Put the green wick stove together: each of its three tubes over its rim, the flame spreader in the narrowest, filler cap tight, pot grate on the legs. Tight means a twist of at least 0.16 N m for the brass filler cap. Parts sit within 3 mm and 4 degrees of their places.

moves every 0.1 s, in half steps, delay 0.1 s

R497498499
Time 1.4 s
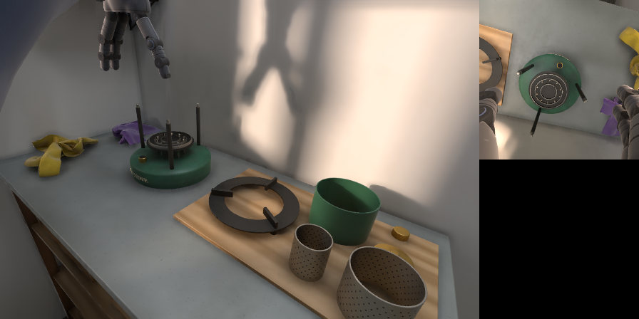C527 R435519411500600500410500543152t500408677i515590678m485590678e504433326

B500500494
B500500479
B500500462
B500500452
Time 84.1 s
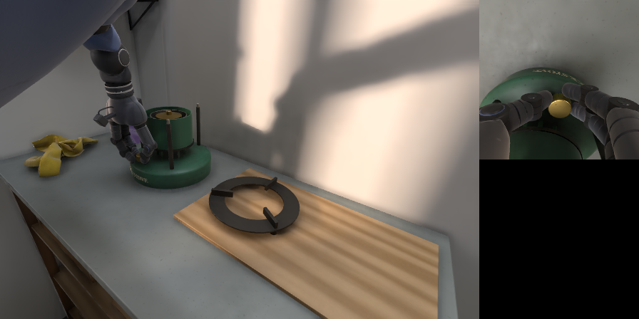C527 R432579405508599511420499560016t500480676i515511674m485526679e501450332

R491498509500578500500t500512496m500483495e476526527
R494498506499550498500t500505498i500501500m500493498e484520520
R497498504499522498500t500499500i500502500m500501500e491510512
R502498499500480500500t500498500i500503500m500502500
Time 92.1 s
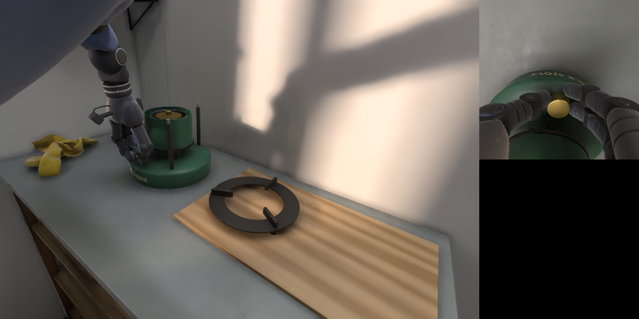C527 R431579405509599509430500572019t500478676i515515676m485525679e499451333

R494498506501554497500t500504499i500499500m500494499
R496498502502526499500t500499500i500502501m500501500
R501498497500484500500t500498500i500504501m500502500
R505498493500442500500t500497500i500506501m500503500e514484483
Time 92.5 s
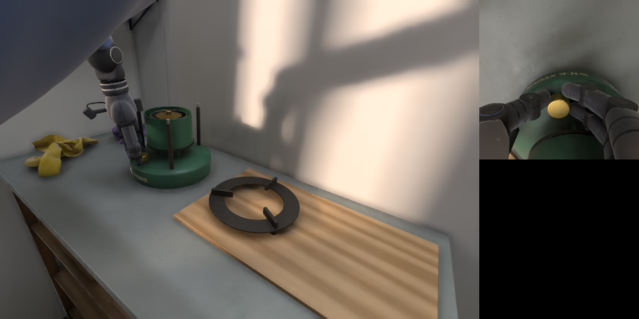C527 R430579406512599506456500590021t500476677i515514676m485526679e498453335

R507498492502414499500t500496500i500506500m500504500e522474474
R509496491502402499500i500507501m500500499e528474469
R507498492500406500500t500501500i500500502m500493499e530480472
R508498493500418500500t500501500m500493500e529486475
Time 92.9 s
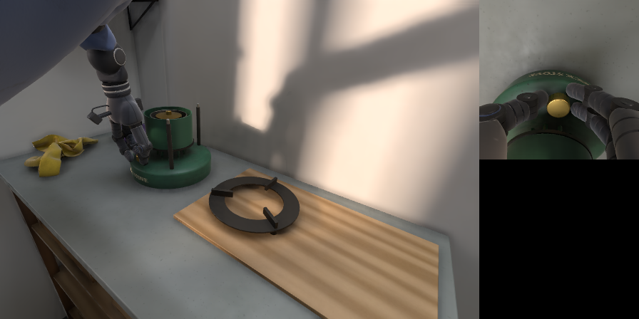C527 R432579405507599512412500548029t500473677i515521677m485528679e502447330

R505498497500444500500i500497501m500494500e521492484
R502498499500472500500t500504499i500499499m500497499
R499498498498494501500t500510496i500495497m500492496
R496498497500506500500t500516494i500491496m500488495
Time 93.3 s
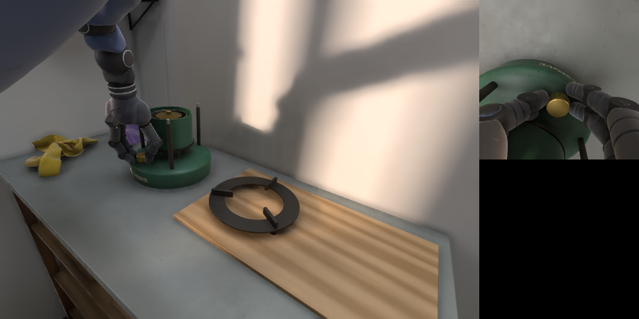C527 R433579405503599514401500516024t500475677i515518678m485525679e504446327

R495498498500530500500t500510497i500496498m500491497
R489496501500558500500t500505499i500500501m500492498e484514520
R486496503500580500500t500505499i500501501m500490497e476520527
R485498506500592500500t500507498m500488497e472524531
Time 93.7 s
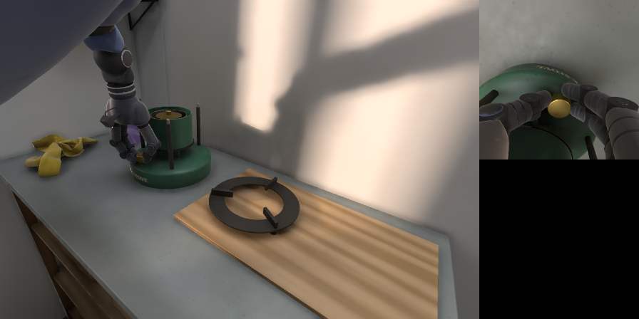C527 R432579405506599512410500543019t500477676i515514676m485525679e502448330

R488498507500590500500t500510496i500497498m500488496e472528531
R490498508499580498500t500511496i500496498m500487496e477528529
R493498504499558498500t500505498i500499499m500494498e484522520
R496498502500530500500t500499500i500502501m500501500
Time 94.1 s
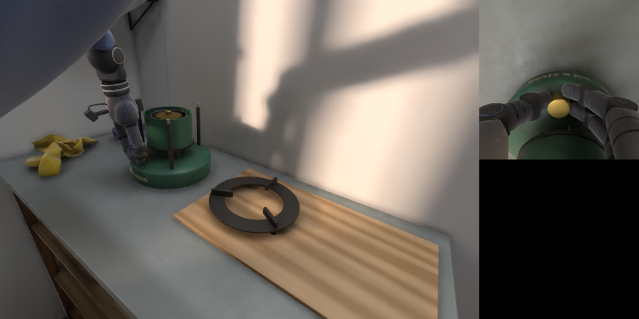C527 R430579406512599506450500587018t500478676i515511675m485525678e497453336

R499498498500488500500t500498500i500505502m500502500
R502496495502446499500t500497500i500506501m500503500
R504496491502416499500t500496500i500506501m500504500e521476475
R510498490500402500500t500494500i500511501m500504500e527472469
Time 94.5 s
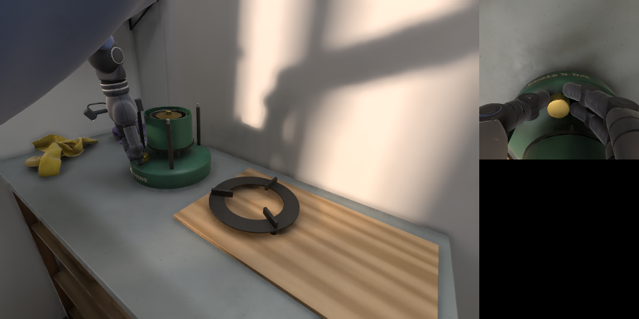C527 R431579406511599509436500577024t500475676i515516676m485528679e499451333

R510498492500406500500t500499501i500502502m500494500e529478470
R509498495500418500500t500499501m500494500e529486475
R505498497500440500500t500499501i500497501m500494500e523492483
R502496499500468500500t500501500i500501500m500498499
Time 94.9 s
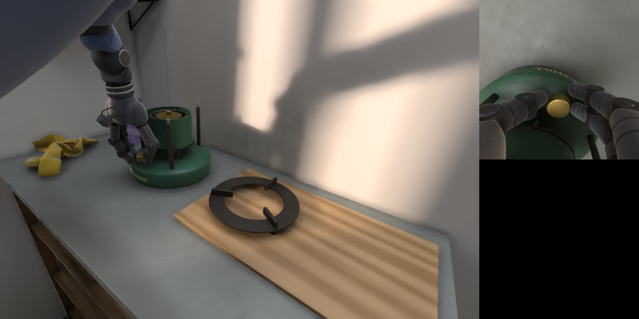C527 R433579405504599513403501524029t500472677i515520678m485526679e504446328

R499498498500492500500t500505498i500498499m500495498
R496498497500506500500t500511497i500494498m500491497
R495498498500526500500t500516495i500489496m500487496
R491498500500554500500t500514495i500490496m500486495e486514517
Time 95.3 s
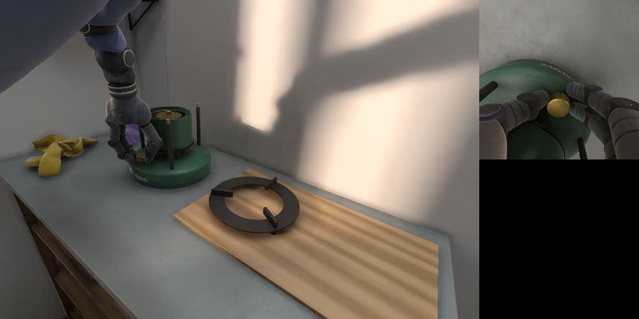C527 R433579405503599513402500519022t500476676i515517677m485525678e504447328

R489498504500578500500t500513495i500492497m500484495e478520526
R487498505500592500500m500483495e472526531
R488498507500592500500t500512496e473528533
R490498508500582500500m500482494e475528530
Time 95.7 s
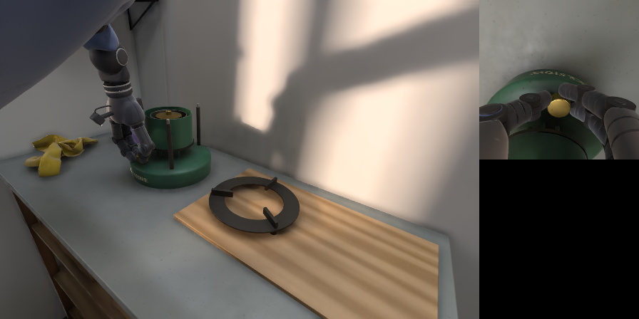C527 R431579405509599510428500569015t500478675i515508673m485525678e500451333

R492498507499560498500t500506498m500491497
R495498503499532498500t500500499i500501500m500501500
R499498498500492500500t500499500i500502500m500502500
R503498494502450499500t500498500i500504501m500503500
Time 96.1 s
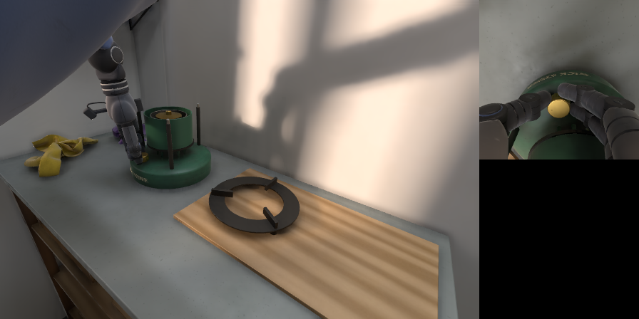C527 R430579406512599505456501590017t500477675i515507673m485526679e498453336

R507498492502420499500t500497500i500505501m500504500e521476475
R509498491500404500500t500494500i500512502e525472470
R508496493500404500500t500497501i500508504m500494499e529476470
R507498496500416500500t500497501m500494499e529486475
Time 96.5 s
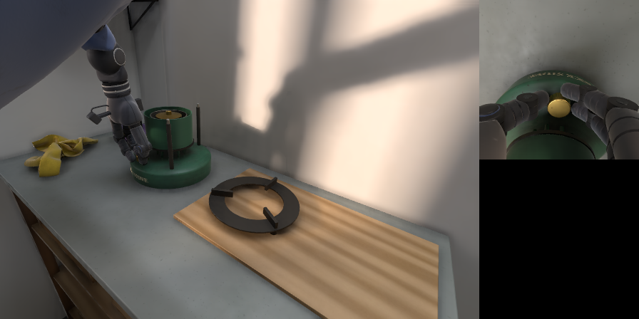C527 R432579405508599512414501551027t500473675i515515675m485530679e502448330

R504498495500438500500t500498501e523492480
R501496497500466500500t500499501i500502501m500499500
Rt500504499i500499499m500497499
R497500499500504500500t500510497i500494498m500493498
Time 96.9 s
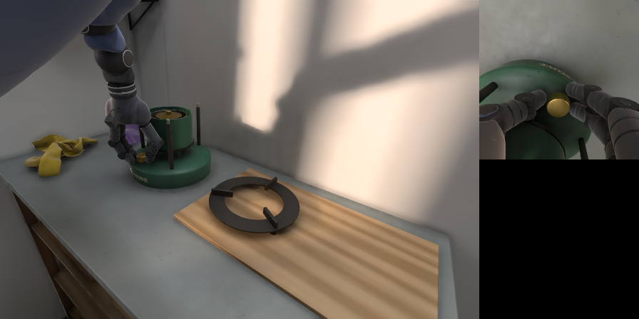C527 R433578405503599514401501516029t500470677i515519678m485526678e504446327

R496500500500524500500t500515495i500490496m500488496
R493498499500552500500e489514517
R488498502500576500500t500508498i500496499m500489497
R487498505500592500500i500498500m500488497e473524531
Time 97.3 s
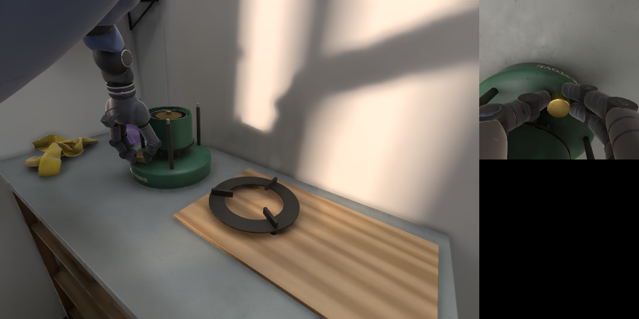C527 R432579405506599513408500540018t500477675i515510674m485525678e502448330

R488498507500592500500t500509497i500498500m500486496e472526531
R490498508500584500500t500511496i500497499m500485495e475526530
R492498507500562500500t500506498i500499500m500492498e483522523
R495498503500534500500t500501500i500501500m500499500
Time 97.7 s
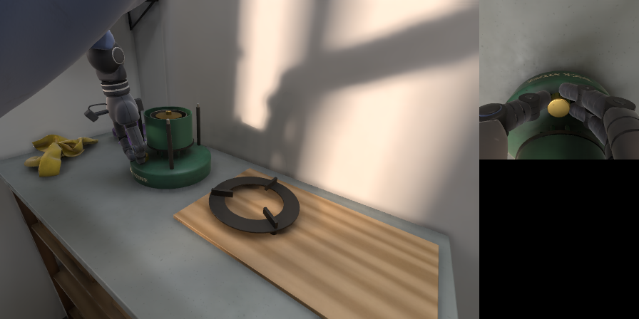C527 R431579406512599507449500586017t500477675i515508674m485525678e498453335

R497498499500512500500t500499500i500503501m500502500
Rt500497500i500505501m500503500
Rt500496500i500506501m500504500
Rt500495500i500510501m500504500
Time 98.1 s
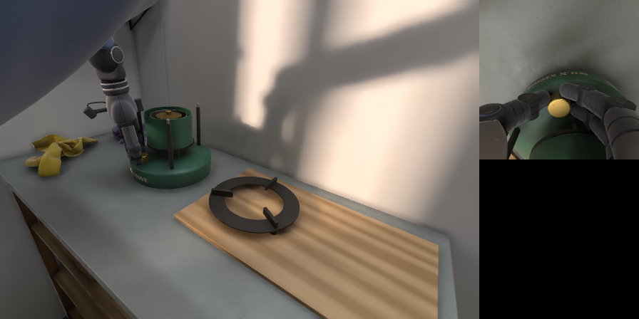C527 R430579406512599506457500590022t500475675i515511675m485528678e498453336

Rt500496501i500514502m500502500
Ri500513502m500499500
R501498497501476497500
R503498494501442497500i500505501
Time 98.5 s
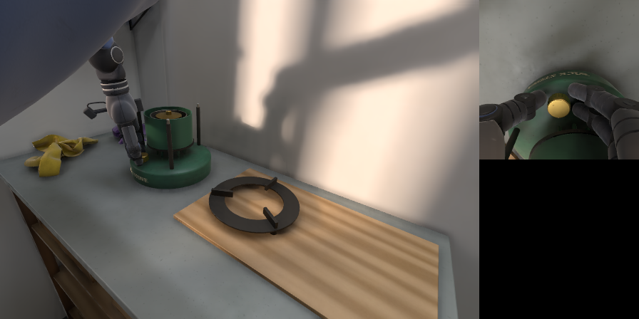C527 R430579406512599506456500590034t500470676i515525677m485530678e498453336

R507498492502416499500t500499500e522476474
R510496490500404500500t500500501i500501501m500499500e530474468
R510496492500408500500t500509500i500492500m500494499e531480469
R508498493500418500500t500510500i500490500m500494500e531488474
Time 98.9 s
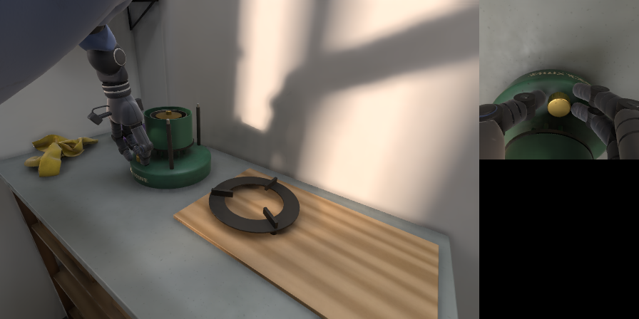C527 R432579405508599512412501548036t500470677i515528678m485528678e502448330

R504498498500442500500t500506500i500495500m500499500e523492483
R502496499500472500500t500501500i500496500
R497498499500494500500t500506498i500497499m500494498
R496498500500508500500t500513495i500493497m500489496
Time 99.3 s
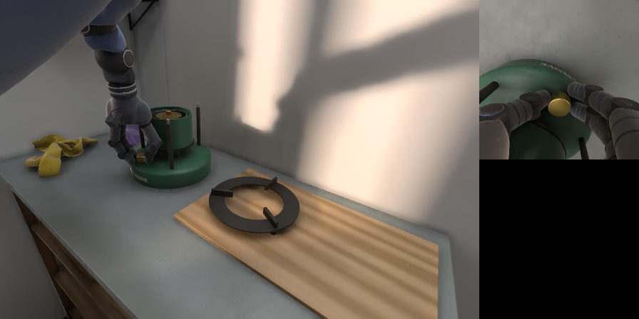C527 R433579405503599514401501516025t500476677i515520678m485527679e505446327

R493498499500530500500t500517493i500490496m500485495
R489498501500558500500e486516519
R487498505500580500500t500515494i500494498m500484495e476520527
R486496508500592500500e470524532
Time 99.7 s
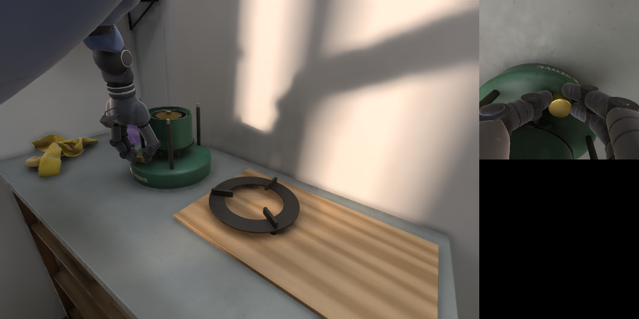C527 R432579405506599513410500543016t500480676i515511674m485526678e502449330

R487498509500592500500e472526531
R490498510500582500500t500514495e474526528
R492496507500558500500t500507498m500493498
R496496505501530497500t500499500i500501500m500501500
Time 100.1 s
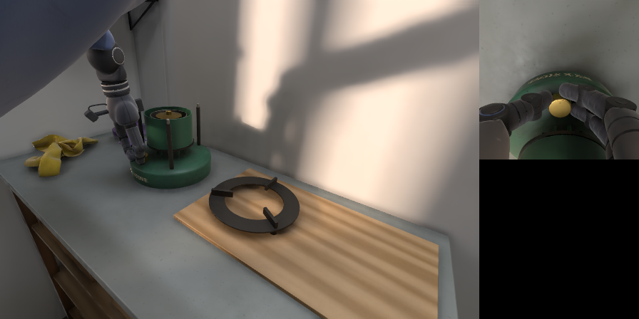C527 R431579406512599507450500587016t500479676i515509674m485526678e498453335

R500498500501490497500t500499500i500502500m500502500
R503498496502448499500t500498499i500504500m500503500
R505498493500418500500t500497499i500505500m500504500e525478475
R510496492500404500500t500494500i500512502m500505500e529474470
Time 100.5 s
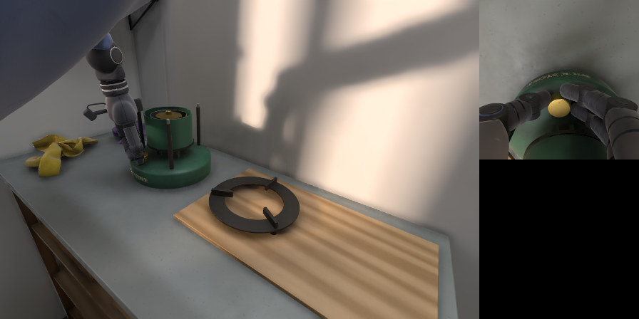C527 R431579406511599509436500577021t500476676i515511674m485529678e499451333

R510496492500406500500t500498501i500506505m500490500e531478469
R509498495501416502500t500501500i500505503m500497499e533486473
R504498495500440500500t500508498i500497500m500494498
R501496497500468500500t500505500i500499500m500500499
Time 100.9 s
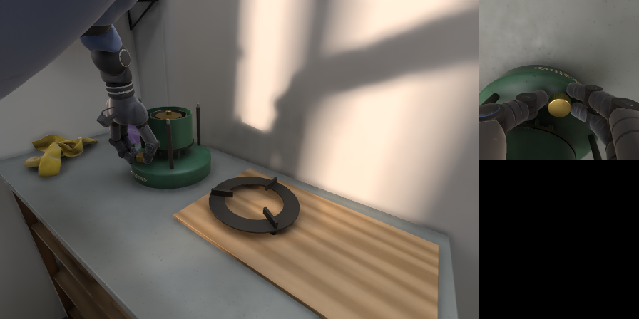C527 R433579405504599514403500524026t500474676i515520677m485527678e504446327

R499498498500492500500m500501500
R497498499500506500500t500502499i500499500m500497499
R494500501500526500500t500508496i500494498m500491498
R489500501500554500500t500513494i500490496m500486496
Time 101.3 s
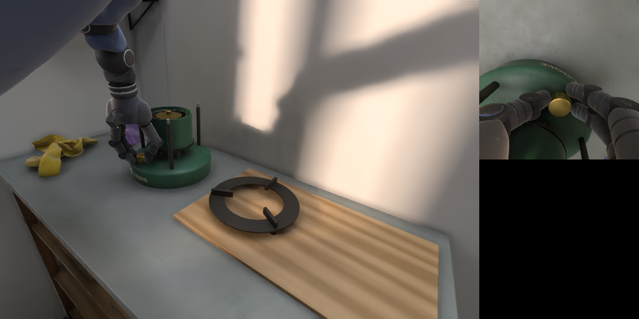C527 R433578405503599514402500520023t500477676i515518677m485527677e504447328

R488498502500578500500t500510496i500493497m500489497e476520527
R487498505500592500500t500511496i500496498m500488497e469522531
R488498507500592500500i500498500m500487497e470526532
R489498508500582500500t500512496i500497500m500486496e475528530
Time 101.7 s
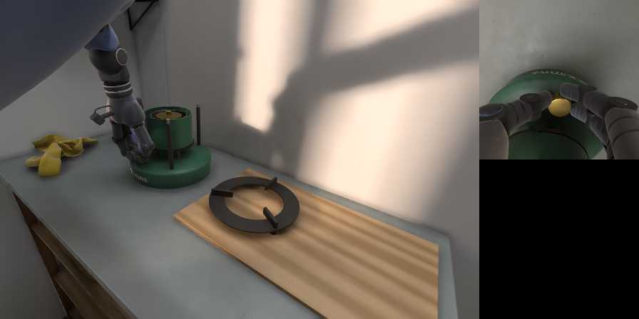C527 R431579405510599510428500569017t500479675i515510674m485527677e500451333

R492498507500560500500t500506498i500499500m500493498e480522522
R496498505499532498500t500500499i500501500m500501500
R500498500499492498500t500499500i500503500m500502500
R502498495500450500500t500497500i500505500m500503500
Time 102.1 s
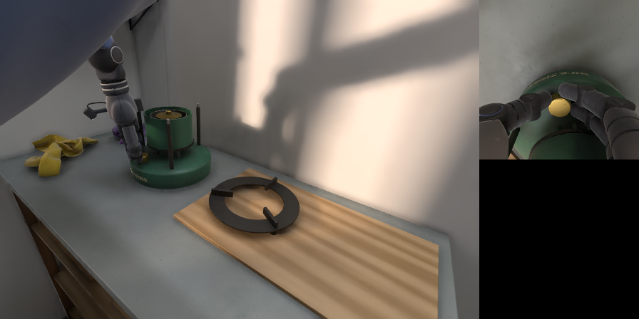C527 R430579406513599506456500590018t500478675i515509674m485527678e497453336

R507498492502420499500t500497500i500506500m500504500e525478475
R510498492502404499500t500497500m500503500e529474470
R510496492500404500500t500497501i500506504m500493500e531478469
R508498493500416500500t500497501m500489500e531486474
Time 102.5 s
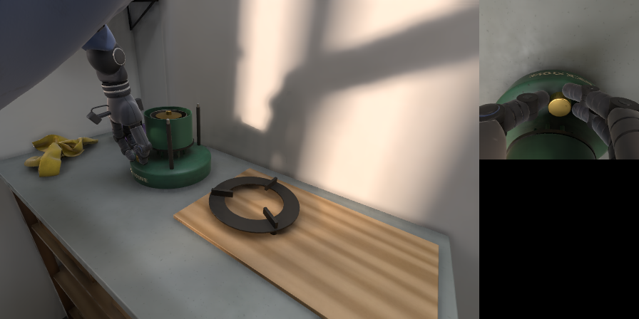C527 R432579405508599512414501552026t500474675i515515674m485531678e502448330

R504498495500438500500t500497501m500489500e524490482
R501496497501466502500t500502500i500501500m500500499
R499498498t500508498i500496498m500497498
R499500498500504500500t500514496i500492497m500493497
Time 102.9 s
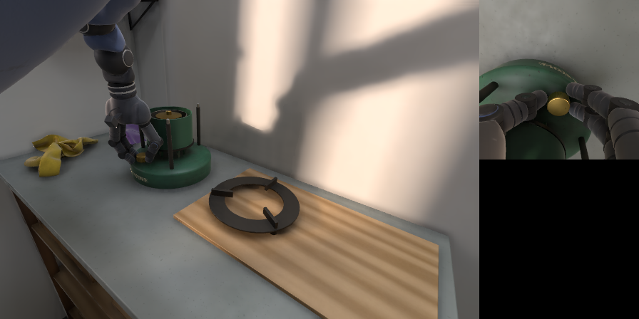C527 R433578405502599515401500516026t500473676i515519677m485525678e505446327

R496498500500524500500t500512496m500492497
R491498500500552500500t500509498i500495499e482514517
R488498502500576500500i500497500m500490497e473518526
R485498506499592498500t500509498i500497500m500488497e467524532
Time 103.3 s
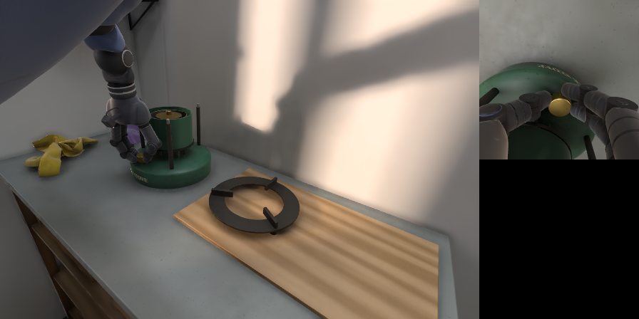C527 R432579405506599513408500540018t500478675i515511675m485526678e503448330

R488498507498594501500t500511496i500496499m500487496e469528535
R489500508500584500500t500512495m500486496e475528530
R492498507500562500500t500507497i500499499m500492498e481522524
R496498505499534498500t500501500i500502501m500499500
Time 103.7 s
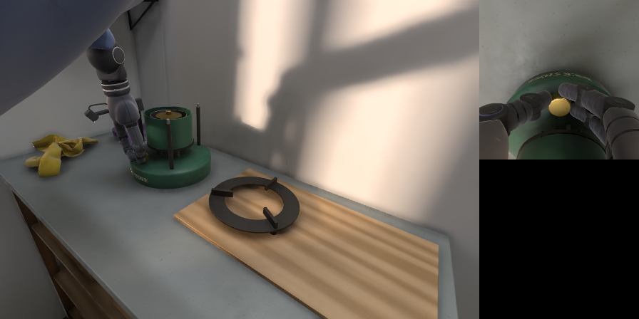C527 R431579406512599507449500586016t500478675i515508674m485526678e498453335

R498498501500498500500t500498500i500504501m500502500
R502498495502456499500t500497500i500505501m500503500
R505498493502422499500t500497500i500506501m500504500e522480477
R509498491500404500500t500495500i500511501m500505500e528476471
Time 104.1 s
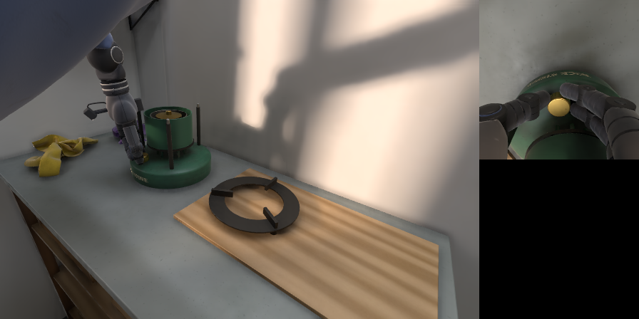C527 R431579406512599509439500579022t500475676i515512675m485528678e499451333

R509498491500404500500t500503501i500506503m500493500e531478469
R508498493500414500500t500503501m500489500e531486474
R505498497500434500500e525490479
R502496499500464500500t500504500m500501499
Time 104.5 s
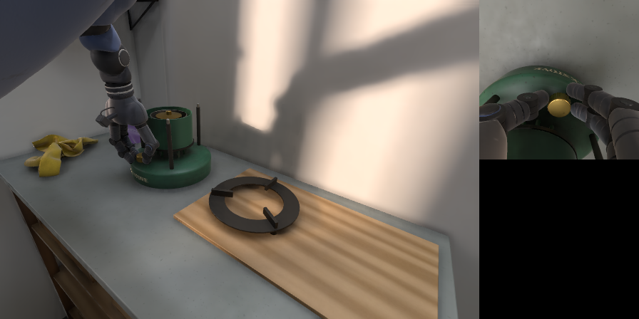C527 R432579405504599514403501526024t500476677i515519678m485525679e504446328

Rt500505498i500497499m500496498
R497500499500504500500t500512496i500492497m500491497
R496498500500522500500t500514494i500490496m500487496
R491498500500548500500t500510496i500494498m500490497
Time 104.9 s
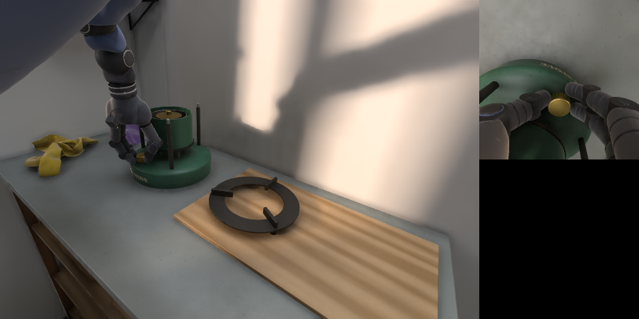C527 R433579405503599514402500519019t500478676i515514677m485526678e504447328

R488498502500574500500m500488496e479520525
R487498505500590500500t500510496i500499499m500487496e471522530
R488498507500594500500t500511496i500498499m500486496e470526532
R489498508500584500500t500513495i500497498m500485495e473528531
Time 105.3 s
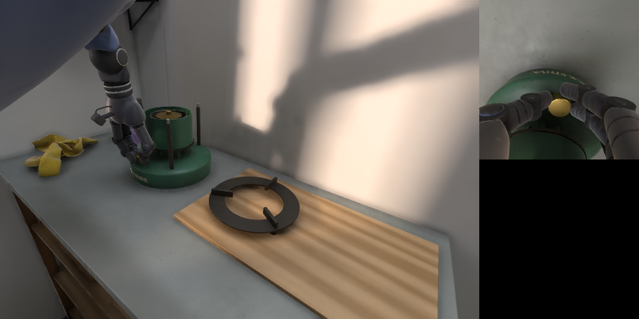C527 R431579405509599510426500567016t500479676i515510675m485526678e500451333

R493498508500566500500t500508497i500499499m500491497e479524525
R496498505499538498500t500501500i500501501m500499500
Rt500499500i500503501m500502500
Rt500497500i500505501m500503500
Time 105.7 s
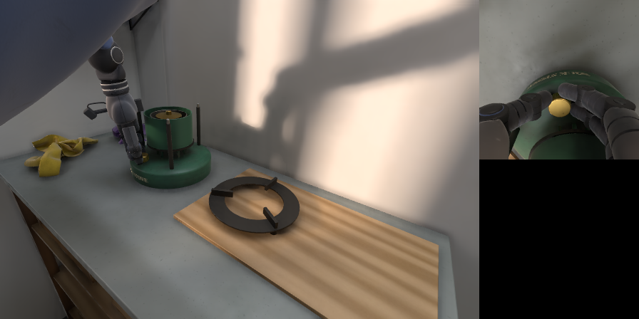C527 R430579406513599506458500591017t500478676i515509674m485527678e497453336

R500498500500500500500t500497500i500505501m500504500
Rt500494500i500510501m500506500
Rt500493500i500514502m500503500
Rt500495500i500513502m500499500
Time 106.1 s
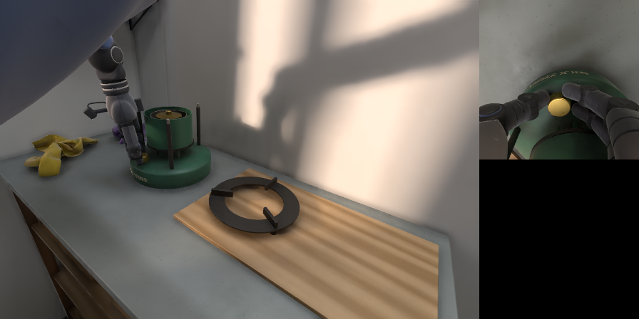C527 R431579407513599505458501591028t500473676i515516675m485531678e497453336

Ri500509502m500497500
R498498496502478499500i500505502
R501496493503444501500i500503501
R504496491501416502500e529478473
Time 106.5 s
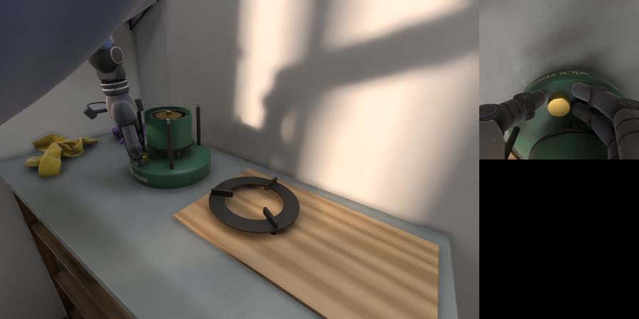C527 R431579406512599507448500586036t500469676i515528678m485529678e499452334

R509496491500404500500e531474469
R510498492500406500500t500508500i500495500m500491500e529480470
R508498493500418500500t500511500i500492500m500489500e531486474
R504498495500440500500t500501500i500498500m500498500e524494482
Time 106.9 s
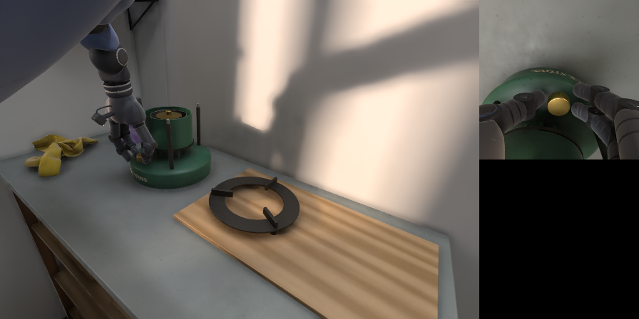C527 R432579405505599513407500536031t500473676i515527678m485526679e504447328

R502496499500468500500t500503498i500496498m500495497
R499498498500492500500t500508496i500493497m500490496
R497498499500506500500t500513494i500490496m500488495
R495498498500526500500t500511496m500488496
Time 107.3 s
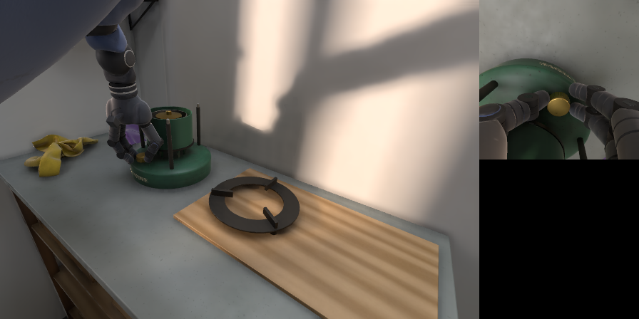C527 R433579405502599514401500517023t500477675i515520676m485525678e505447327

R491498500500554500500t500512496i500493498m500485495e485512518
R488498502500578500500i500496500e475516525
R487496505500592500500m500484495e472524531
R488498507500592500500m500483495e470528532
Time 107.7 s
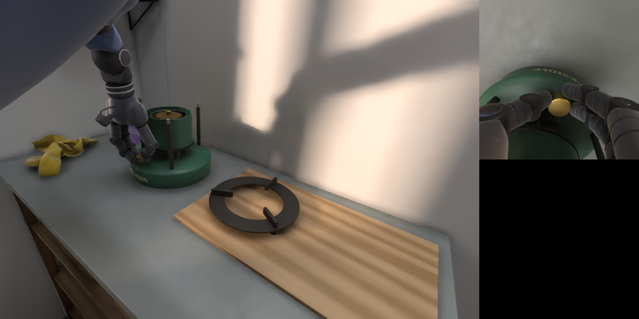C527 R432579405507599512417499556017t500479675i515512674m485526678e502450331

R490498508500582500500t500511496i500499500e473526531
R492498507499560498500t500506498m500491498
R495498503499532498500t500501500i500501500m500501500
R499498498500492500500t500499500i500502500m500502500
